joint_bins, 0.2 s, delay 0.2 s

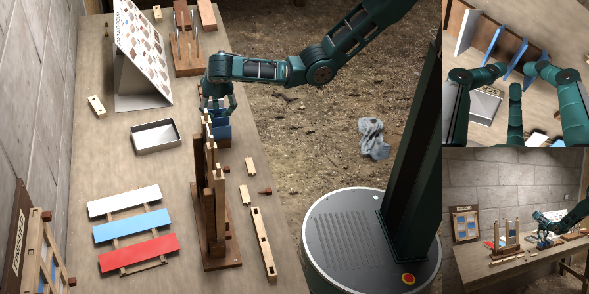R joints -6 36 68 -47 -101 -100, 576 -45 902, 0 -10 -100, -8 99 -10, 26, tips 0 -21 153, 18 11 152, -19 11 152. Torso joints 713. Base. Camera 662 1165 1926, -6 -72 -70, -100 9 -2

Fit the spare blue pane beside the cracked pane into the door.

128 126 121 129 136 136 17 128 131 128 125 126 128 130 127 128 128 128 128 128
